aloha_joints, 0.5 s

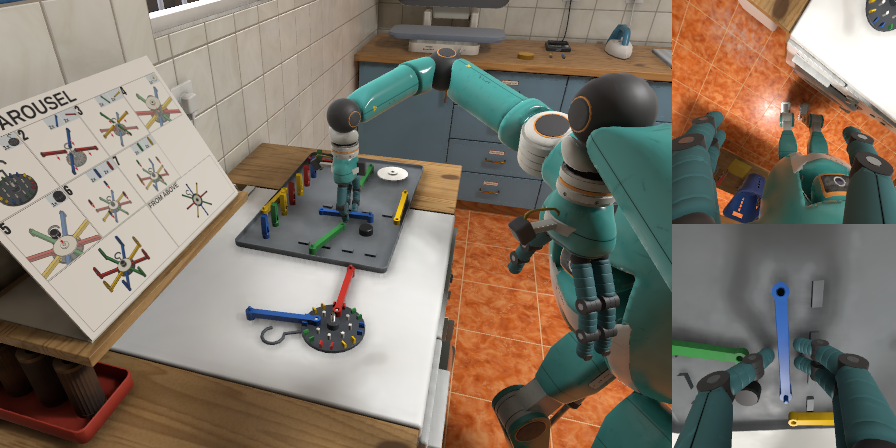R joints 99 104 -77 108 -76 81 -31, 439 -427 21, -4 2 -100, -53 -85 1, 20, tips 0 -19 145, 12 18 146, -12 18 147. L joints 118 64 -42 124 -58 112 6, 346 136 206, 0 0 -100, 0 -100 0, 126, tips 0 75 145, 12 -74 147, -12 -74 147. Torso joints 381. Base. Camera 707 483 589, -22 -82 -54, -97 26 -1
[2.053, 1.111, -0.741, 2.160, -1.019, 1.963, 0.110, 1.00, 0.000, 0.075, 0.145, 0.012, -0.074, 0.147, -0.012, -0.074, 0.147, 1.723, 1.823, -1.342, 1.891, -1.331, 1.413, -0.546, 0.16, 0.000, -0.019, 0.145, 0.012, 0.018, 0.146, -0.012, 0.018, 0.147, 0.381, 0.000, 0.000, 0.000]

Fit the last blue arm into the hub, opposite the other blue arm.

[2.053, 1.111, -0.741, 2.160, -1.019, 1.963, 0.110, 1.00, 0.000, 0.075, 0.145, 0.012, -0.074, 0.147, -0.012, -0.074, 0.147, 1.723, 1.823, -1.342, 1.891, -1.331, 1.413, -0.546, 0.05, 0.000, -0.010, 0.144, 0.012, 0.010, 0.146, -0.012, 0.009, 0.146, 0.381, 0.000, 0.000, 0.000]
